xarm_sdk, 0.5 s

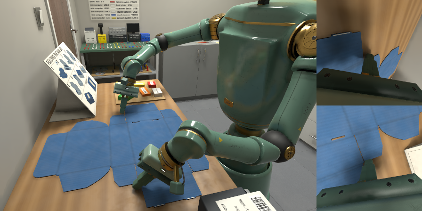R 595 -181 816, 33 33 -89, 94 -22 27, 0. L 628 242 815, 60 -24 -76, 71 -27 64, 0. Base. Camera 703 612 1258, -30 -83 -47, -94 34 1
right.set_servo_cartesian([594.6, -180.9, 816.4, 163.3, -22.2, 83.3])
right.set_gripper_position(0)
left.set_servo_cartesian([628.0, 242.2, 815.2, 139.9, 0.5, 68.7])
left.set_gripper_position(0)
base.move(0.0, 0.0, 0.0)

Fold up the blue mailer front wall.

right.set_servo_cartesian([563.8, -166.3, 810.9, 163.8, -22.0, 83.1])
left.set_servo_cartesian([601.6, 246.4, 810.7, 140.2, 0.5, 68.7])
base.move(0.4, -0.1, 0.0)
